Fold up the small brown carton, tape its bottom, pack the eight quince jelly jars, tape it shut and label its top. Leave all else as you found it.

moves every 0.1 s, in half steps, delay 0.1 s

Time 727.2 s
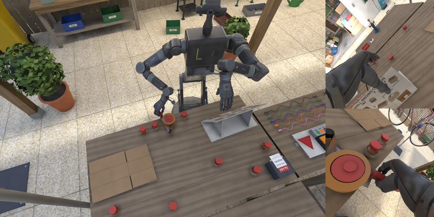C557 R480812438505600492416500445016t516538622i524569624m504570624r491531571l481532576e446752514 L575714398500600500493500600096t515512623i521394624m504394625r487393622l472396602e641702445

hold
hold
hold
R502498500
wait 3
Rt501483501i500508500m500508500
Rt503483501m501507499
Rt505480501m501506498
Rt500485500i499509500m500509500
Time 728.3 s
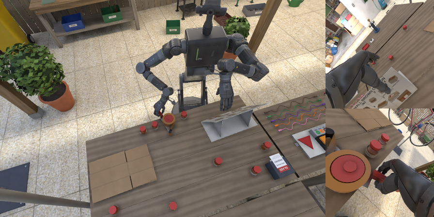C557 R480812438505600492416500445035t518526623i524576624m505576623r491531571l481532576e446752514 L575714398500600500493500600096t515512623i521394624m504394625r487393622l472396602e641702445

Rt497494501i498505501m499505502
Rt496499501i498502501m499502502
Rm499499502
Ri499499500
Rt499500500
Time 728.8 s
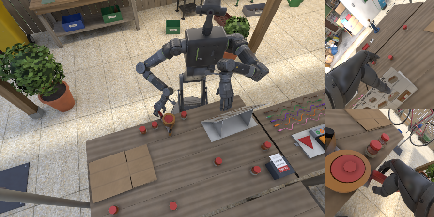C557 R480812438505600493416500445048t516517624i521581625m504580625r491531571l481532576e446752513 L575714398500600500493500600096t515512623i521394624m504394625r487393622l472396602e641702445

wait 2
R502474500 L527502507498502500500e533492506
R502444500 L554508513494504501500e571480522
R505410497500496502500e489482493 L588514519492504500500e605486534
R512392495499492504500e477460478 L607520524489506502500e615510545
R521378482497480503500 L621522528487506501500e622526559
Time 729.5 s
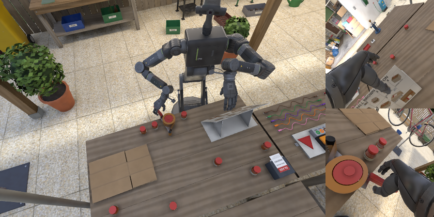C557 R480800438505600493417500444048t515517624i521581625m504580625r491531571l481532576e443747511 L587717401500600496496504600096t515512623i521394624m504394625r487393622l472396602e659701451

R528378470495468505500e479450460 L625526529487508501500e621536571
R538382456492456506500e490470458 L627526529488508499500
R545388449492448508500e495482453 L629530529490508500500
R551388444489444510500e500478451 L627520529487506501500e601538609
R554388441489440510500 L629524529487506501500
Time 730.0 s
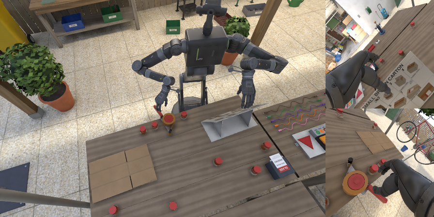C557 R488772428503599488440492421048t515517624i521581625m504580625r491531571l481532576e440739500 L617723407499599485502515599096t515512623i521394624m504394625r487393622l472396602e687710473

R554390441490440508500 L615524526488506499500
R552392441490440508500 L598518522490506500500
R552392441488440507500 L574514518
R549394442488442507500 L552510513496504501500
R543404449490448508500 L525504506
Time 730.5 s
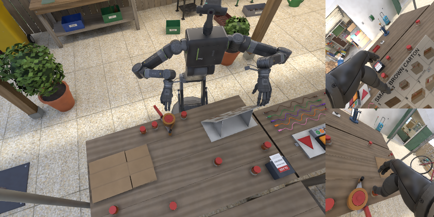C557 R501745413503598481487481403048t515517624i521581625m504580625r491531571l481532576e444735486 L642728412498597477506523597096t515512623i521394624m504394625r487393622l472396602e702713497

R538418456492456506500 L510500500
R529438466493464504500
R520454476495474503500
R509474488
hold
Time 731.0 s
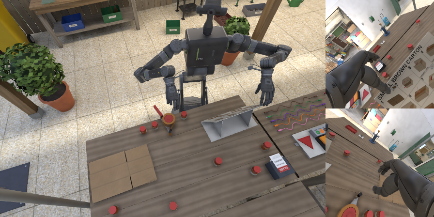C557 R509728404505597477519476405048t515517624i521581625m504580625r491531571l481532576e449732475 L644729412498597476507524597096t515512623i521394624m504394625r487393622l472396602e702712499

R500498502498500500500
hold
hold
R500500502500500500500
hold
R498502501 L500498502
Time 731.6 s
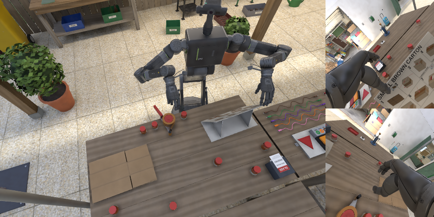C557 R509728404505597476520476405048t515517624i521581625m504580625r491531571l481532576e449732475 L644729412498597476507524597096t515512623i521394624m504394625r487393622l472396602e702712499

hold
hold
R500498502
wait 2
B500499500
B501496501
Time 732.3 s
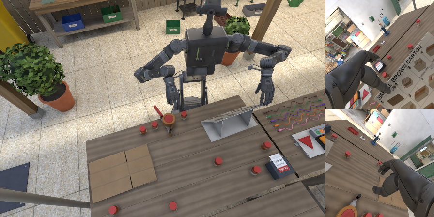C557 R509729404505597476520476405048t515517624i521581625m504580625r491531571l481532576e448732476 L644729412498597476507524597096t515512623i521394624m504394625r487393622l472396602e702712499

B501491502
B501486503
B501481503
B502476504
L494496501 B502472506
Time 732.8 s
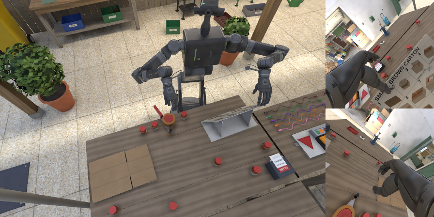C557 R503728402505597476521476405048t515517624i521581625m504580625r491531571l481532576e441732473 L638729412498597476506524597096t515512623i521394624m504394625r487393622l472396602e695712499

B503468507
B503463507
B503459507
B504455509
B504452510
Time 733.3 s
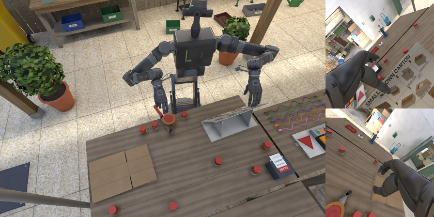C557 R487728397506597476523476406048t515517624i521581625m504580625r491531571l481532576e423732467 L621729411498597476504524597096t515512623i521394624m504394625r487393622l472396602e676712499

B505448510
B505444511
B505442511
B505439512
B505436512
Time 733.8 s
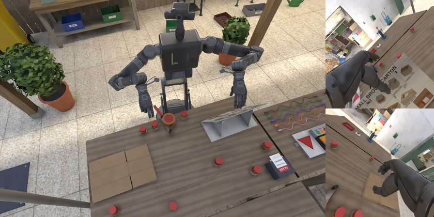C557 R463728389507597477527476407048t515517624i521581625m504580625r491531571l481532576e397732456 L597729408499597476500524597096t515512623i521394624m504394625r487393622l472396602e648712499

B506434513
B506432514
B507431514
B507428514
B506429514
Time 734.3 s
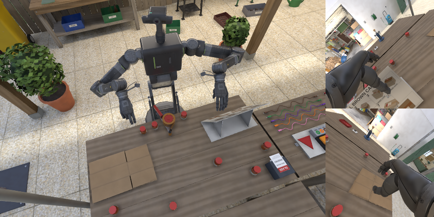C557 R435728378508597477531476408048t515517624i521581625m504580625r491531571l481532576e366732442 L568728404501597476495524597096t515512623i521394624m504394625r487393622l472396602e615712497

B506428514
B506427514
B507427514
B506428514
B506428514
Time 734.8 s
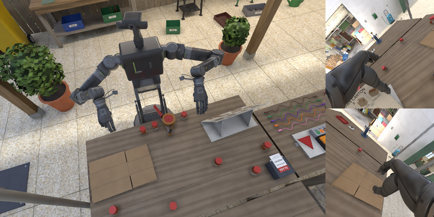C557 R405729365509597477536476410048t515517624i521581625m504580625r491531571l481532576e334732426 L536728398502597476490524597096t515512623i521394624m504394625r487393622l472396602e579712493

B506429514
B507432514
B506433513
B506434513
B505437512
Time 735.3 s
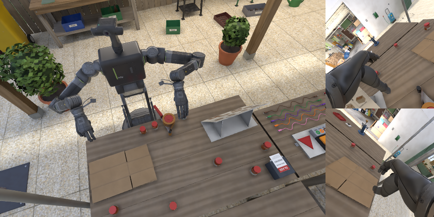C557 R378729352510597478540476412048t515517624i521581625m504580625r491531571l481532576e303732409 L507728390503597476486524596096t515512623i521394624m504394625r487393622l472396602e546712487

B506439512
B505443511
B505445511
B504448510
B504452509
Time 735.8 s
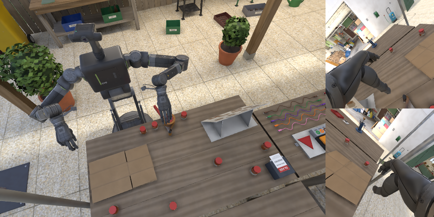C557 R356729339511597478544476413048t515517624i521581625m504580625r491531571l481532576e279732393 L484728383504597476482524595096t515512623i521394624m504394625r487393622l472396602e518712482

B504455509
B504459508
B503463507
B502468506
B502473506
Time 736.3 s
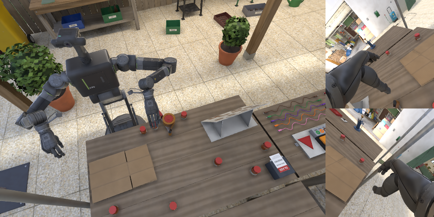C557 R341729330512597479546476415048t515517624i521581625m504580625r491531571l481532576e262732382 L467728377505597476479524595096t515512623i521394624m504394625r487393622l472396602e499712477

B502477505
B502482504
B501487502
B501492501
hold
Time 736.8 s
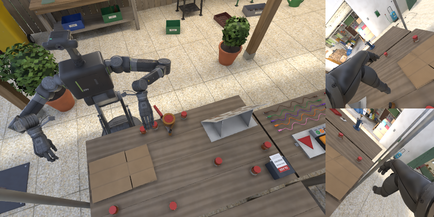C557 R334729326512597479547476415048t515517624i521581625m504580625r491531571l481532576e256732377 L460728375505597476478524595096t515512623i521394624m504394625r487393622l472396602e491712475

hold
hold
hold
Le498520493
Le495540486
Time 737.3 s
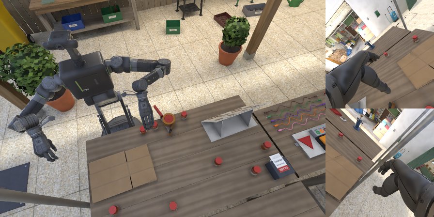C557 R335728326512597479547476415048t515517624i521581625m504580625r491531571l481532576e256732377 L461728375505597476478524594096t515512623i521394624m504394625r487393622l472396602e491713474

Le491552477
Le489552477
Le487556476
Le482556471
Le479562466
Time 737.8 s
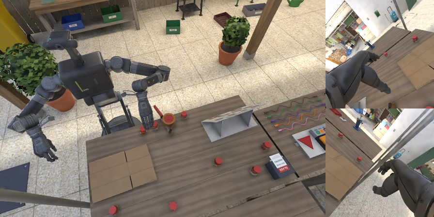C557 R335729326512597479547476415048t515517624i521581625m504580625r491531571l481532576e255732377 L461728375505597476478524594096t515512623i521394624m504394625r487393622l472396602e488727469

Le474566463
Le471562460
Le477542470
hold
hold
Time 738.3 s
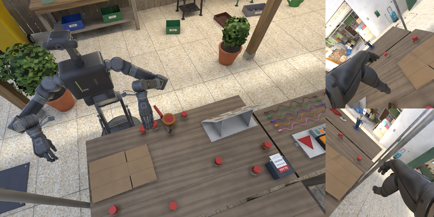C557 R335729326512597479547476415048t515517624i521581625m504580625r491531571l481532576e256732377 L461729375505597476478524595096t515512623i521394624m504394625r487393622l472396602e482739462

hold
Lt505497501i500497499m500499500
Lt534476501i501487494m500492499r500497499
Lt557446489i503478488m500478495r499488496l498496497
Lt552421469i505469477m500465486r497476488l494493495
Lt514413454i504475480m500469484r496473484l491487489
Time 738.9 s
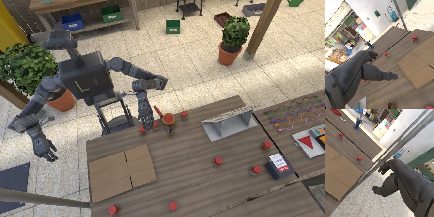C557 R335729326512597479547476415048t515517624i521581625m504580625r491531571l481532576e256732377 L461729375505597476478524595076t574462613i524373613m504370620r486380617l470394601e482738461

Lt484435462m500481487r497481487l491485486
Li501494494m501490491r498490492l494489489
Lt485488494i501497496m501493493r499492492
Lt493496499i501497496l498496495
Rt504502501i500503500m500501500 Lt496498499l498495494
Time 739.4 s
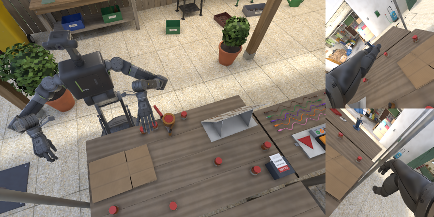C557 R335729326512597479547476415048t515517624i521581625m504580625r491531571l481532576e256732377 L461729375505597476478524595030t557397575i527357598m505347603r483356599l462382591e482738461

Rt528515499i501516499m500512502r499502505l501501501 Li500499499
Rt548537487i503537492m500538499r498517535l497509515
Rt547557469i504548481m500557487r493567550l487537529
Rt520565457i504542475m501555476r491603523l479566518
Rt493553461r494589493l484575493
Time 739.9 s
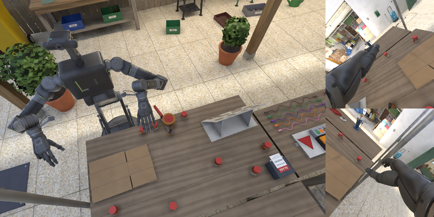C557 R335729326512597479547476415046t573574596i525631608m504638615r485595623l464568606e256732377 L461729375505597476478524595029t555396574i527356597m505347602r483355598l460379588e482738462

Rt485529478i502511490r498543481l495549484
Rt491510493i501505495m500505495r501512491l498523484
Rt494503499r500508493l502509492
R505508505502500500500t496502500 L494508501502502500500
R514528512503498503500 L484528498504504501500
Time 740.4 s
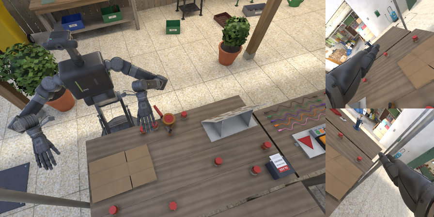C557 R335729326512597479547476415030t557603575i527643597m504653602r483644599l460622586e256732377 L460729375505597477478524595029t555396574i527356597m505347602r483355598l460379588e482739461

R526554521507496506500 L470554497508506500500
R535576527509494506500r500500499 L458578494510508500500
R544592531511494507500 L449592492512510501500
R547600534511492507500 L447600491514510501500
R551604537512492509500r500499500 L445604491516510502500
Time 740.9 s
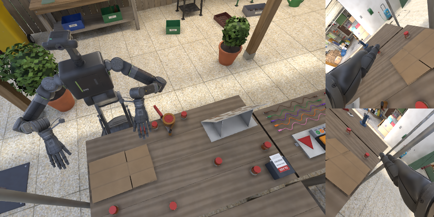C557 R344748333508599487552485416030t556604574i527643597m504653602r483642601l460623585e260741378 L450748373503599485485515598029t555396574i527356597m505347602r483355598l460379588e478746462

R549602535512492509500r500499500 L445604491514510501500
R549604535512492509500r500503496 L443606490514512501500
R549604537513492507500 L443604490514512501500
R549604537513494507500 L445604491514512501500
R549604537512494509500r499504495 L442604492514512501500
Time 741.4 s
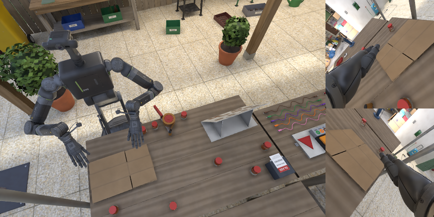C557 R356774342501600498558498419029t556604574i527643597m504653602r483641602l460623585e269753380 L436775371501600498494502600029t555396574i527356597m505347602r483355598l460379588e470757459

R545596534510494509500 L446598493514510501500
R540584530509494506500 L454584493512508501500
R533568525507494504500 L462568495508506500500
R524550518505496503500 L472550495506506501500
R516530512503498503500 L482532500504504501500
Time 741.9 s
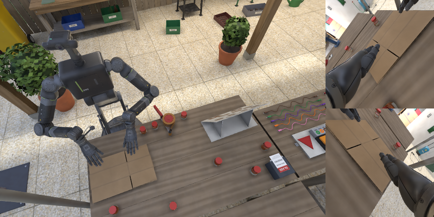C557 R365794349495600506562508422029t556604575i527643597m504653602r483642602l460623585e277761383 L426795369500600508501492600029t555396574i527356597m505347602r483355598l460379588e463764457

L492512500
R501502504 L498502501
hold
hold
hold
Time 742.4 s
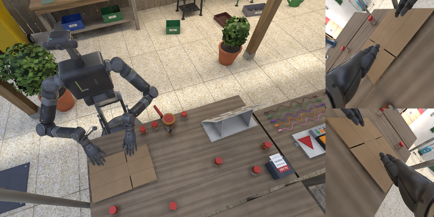C557 R366796349494600507562509422029t556604575i527643597m504653602r482642602l460623585e278762383 L425797369500600509502491600029t555396574i527356597m505347602r483355598l460379588e462765457

hold
hold
R498496500
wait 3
R500516502 L500516502
R500538502 L500538502
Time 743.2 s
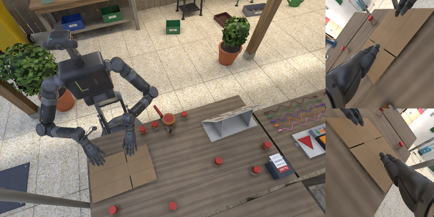C557 R366797349494600506562509422029t556604574i527643597m504653602r482642602l460623585e278762384 L425797369500600508502492600029t555396574i527356597m505347602r483355598l460379588e462765457

R500562502 L498564501
R500574500 L500574500
R500574502 L500574502
R500564502e499512514 L500564502
R500544502 L498544501
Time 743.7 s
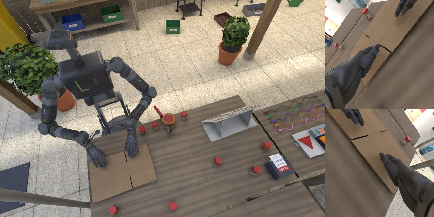C557 R366813349494600507562509422029t556604575i527643597m504653602r482642602l460623585e278766388 L425814369500600509502491600029t555396574i527356597m505347602r483355598l460379588e458769461

R500528502 L500528500
R500516500 L500516500
R500510500 L500512502
hold
Rr500503495 Lm499502502
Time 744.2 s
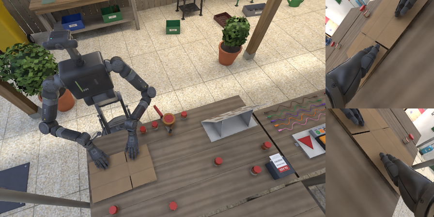C557 R366818349495600505562507422030t556604575i527643597m504655600r482642601l460623585e278767390 L425818369500600507502493600031t555396574i527356597m504345599r483355598l460379588e457770462

R500504500m500498502r500503495 Lm500503503
Rm500498503r500503495 Lm500503504
Rm500497503r500503494 Lm500503504
R503502505m500497504r500503494 L505502505m500504505
R509502513m501497504r500500498 L511502513
R517502523m501496504r500499500 L519504525
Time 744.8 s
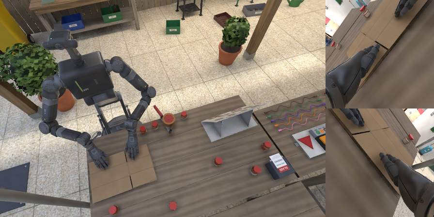C557 R366818350495600505562507422030t556604574i527643597m503655600r483644599l460623585e278767390 L425818370500600507502493600030t555396574i527356597m505345600r483355598l460379588e458770463

R526502535m503496505r500499501 L526504535m499505505
R530502546m503496505r500503497 L532502545m499505506
R533504551 L534502547m499506507
R533504551m503495505r501503496 L535502550
R532502547r500503496 L534502547m499506506
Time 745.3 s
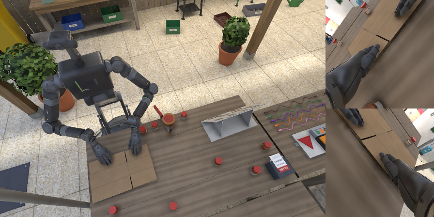C557 R372818358495600505562507422030t556604574i527643597m503655600r482644599l460623585e283771393 L431819378500600507503493600030t555396574i527356597m505345600r483355598l460379588e463767473

R527502542r500502497 L529502542
R524502537m504495505 L524502535m498506506
R518504527 L518502527l501500500
R512504519 L514502520l501500500
R505504512m503495505 L507504512
